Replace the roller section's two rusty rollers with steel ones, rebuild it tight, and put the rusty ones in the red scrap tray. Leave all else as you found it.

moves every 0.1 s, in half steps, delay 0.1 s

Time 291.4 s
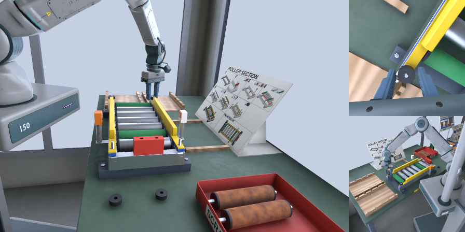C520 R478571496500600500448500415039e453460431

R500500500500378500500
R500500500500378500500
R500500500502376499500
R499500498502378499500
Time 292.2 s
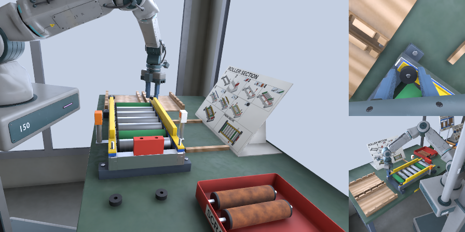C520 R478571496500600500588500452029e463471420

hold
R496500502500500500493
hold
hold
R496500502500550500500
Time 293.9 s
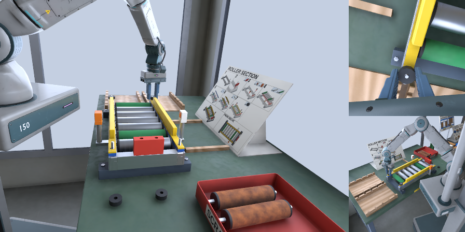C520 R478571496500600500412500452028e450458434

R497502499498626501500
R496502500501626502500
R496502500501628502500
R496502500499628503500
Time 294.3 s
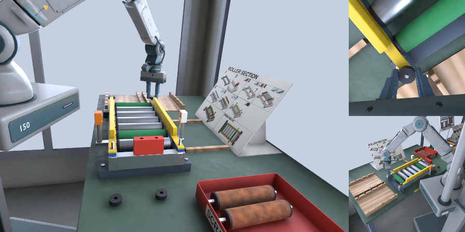C520 R478571496501600500407500536028e443454441

R496502500499626503500
R496502500501626502500
R496502500501626502500
R498502501500626500500
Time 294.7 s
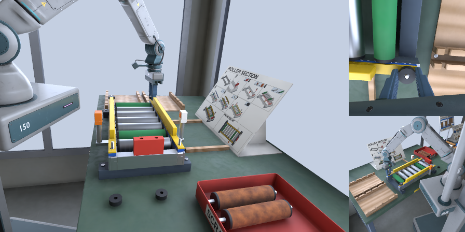C520 R478571496500600500467500594028e437453447

R500502500500626500504e472502529
R500502500500628500500
R500502500500628500500
R499502498500626500500
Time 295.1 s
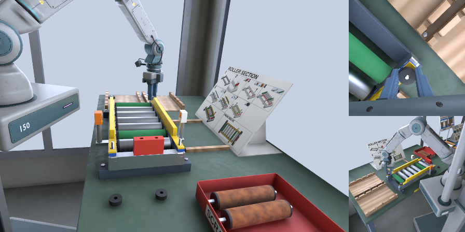C520 R478571496500600500551500586027e431453453

R499502498501626502500
R499502498501628502500
R499502498500628500500
R498502496500626500500
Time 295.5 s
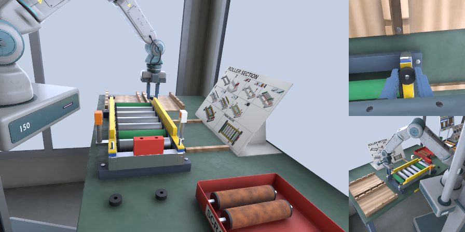C520 R478571497500600500599500517027e424454460

R498502496500624500500
R498502496500612500500
R496502497500594500515
R496502497500558500512
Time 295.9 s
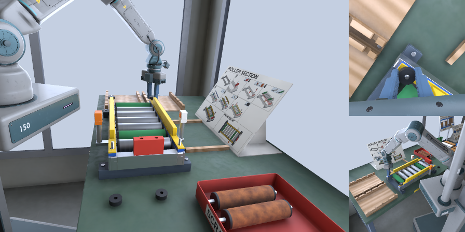C520 R478571497500600500579500439027e418456466

hold
hold
hold
hold
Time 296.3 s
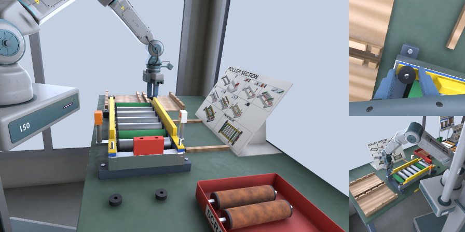C520 R478572496500600500561500421039e416457468

R500500500500452500500
R500500500500404500500
R502498499500378500500
R502498499500378500500
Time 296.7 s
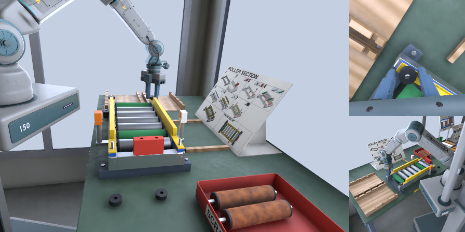C520 R478572496500600500588500453039e418456466

R500500500500378500500
R500500500500376500500
R500498500500376500500
R500500500500376500500
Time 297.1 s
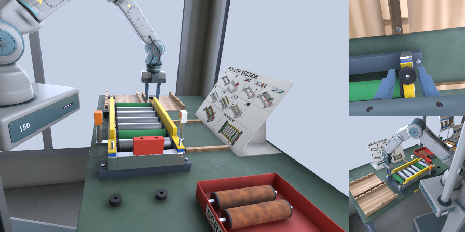C520 R478572496500600500593500536039e425454459

R500500500500378500500
R500500500500378500500
R500498500500376500500
R500500500500376500500
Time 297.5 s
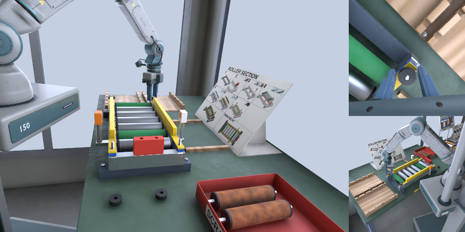C520 R478572496500600500533500594039e431453453

R500500500500376500500
R498500501500378500500
R498500501500378500500
R499500498500376500500
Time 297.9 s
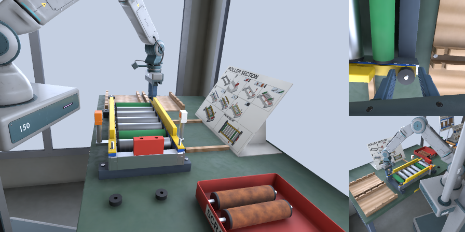C520 R478571497500600500449500586039e437453446

R499500498500376500500
R500500500502376499500
R500500500502378499500
R499500498499378498500
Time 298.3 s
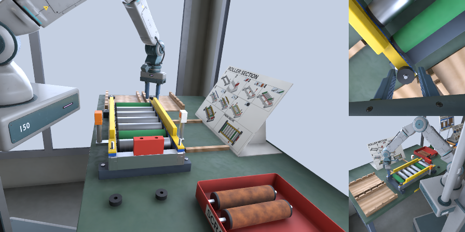C520 R478572497500600500401500517039e444455440

R499500498499376498500
R498498501500376500500
R500500500500378500500
R500500500502378499500
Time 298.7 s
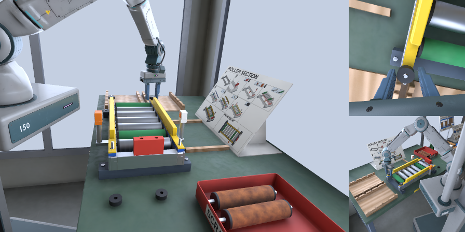C520 R478571496500600500423500436039e450458434

R500500500502376499500
R500500500502376499500
R500500500502376499500
R500500500499376498500
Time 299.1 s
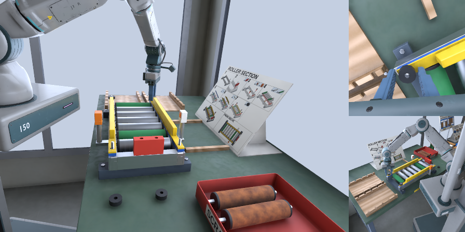C520 R478572496500600500499500400039e456463427

R500500500499376498500e527532474
R500500500502380499500
R499500498502392499500
R499500498500410500461
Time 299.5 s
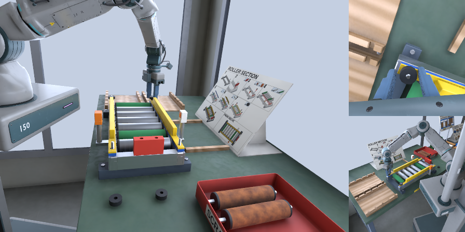C520 R478572497500600500568500426039e461469422

R498500501500444500500
R500500500500478500500
hold
hold
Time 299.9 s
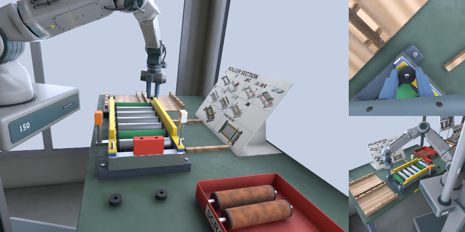C520 R478571496500600500592500462029e463472420

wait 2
R496500502501548502500
R496500502501594502500
R496502502501620502500e481474520
R496502502501624502500
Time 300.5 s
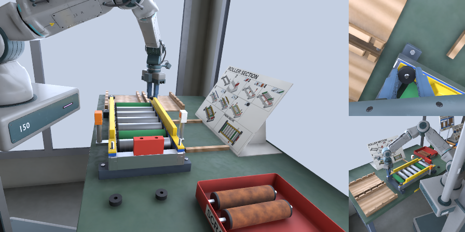C520 R478571496500600500570499428029e462470421

R496502502501624502500
R496502502501624502500
R496502502501624502500
R496502502501626502500
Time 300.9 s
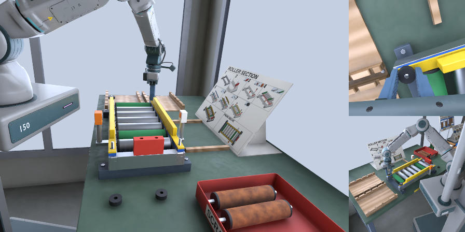C520 R478571496501600500492500400029e457464427

R496502502501624502500
R496502502501624502500
R496502502501624502500
R498502501501624502500
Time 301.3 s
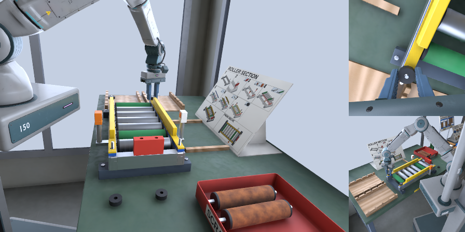C520 R478571496501600500419500441029e451459433

R497502499501624502500
R497502499501624502500
R496502500501624502500e475490527
R496502500501624502500
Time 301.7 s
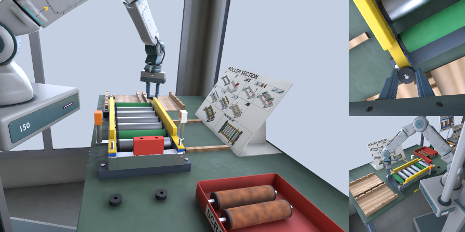C520 R478571496501600500402501522029e445456439

R496502500501624502500
R496502500501624502500
R496502500501624502500
R496502500501624502500
